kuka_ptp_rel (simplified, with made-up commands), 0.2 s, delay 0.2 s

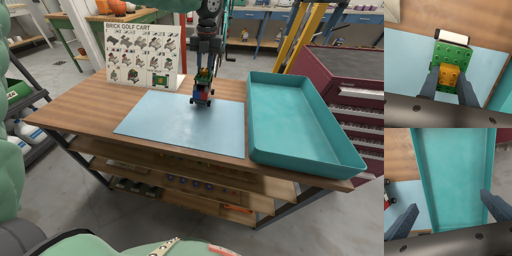R joints 120 52 -96 100 -69 104 -130, 736 -305 297, 0 0 -100, 0 -100 0, 110. L joints 123 28 -112 104 116 -78 59, 721 22 160, 0 0 -100, -16 -99 0, 31. Torso joints 507. Camera 143 7 417, 69 8 -72, 11 -99 0

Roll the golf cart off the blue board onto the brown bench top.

R: PTP_REL {A1 0.01, A2 0.01, A3 0.00, A4 0.05, A5 0.00, A6 -0.01, A7 0.03}
L: PTP_REL {A1 -1.42, A2 -1.82, A3 0.05, A4 -5.04, A5 0.00, A6 -0.84, A7 -2.48}
L: GRIP(20.9)
